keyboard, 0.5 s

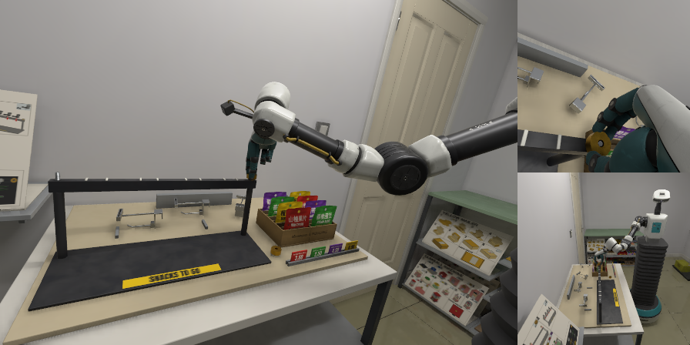R 5 167 660, 0 100 -1, -9 1 100, 21, tips 17 29 124, 24 64 125, 6 65 125, -10 41 56, -22 41 51. Base. Camera 1230, 3 24 97, 99 -14 0

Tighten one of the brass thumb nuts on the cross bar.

> d1 s1 e12 z10 thumb 1 -22 5 index 2 13 2 middle 1 17 4 ring 0 -1 1 little 0 0 1
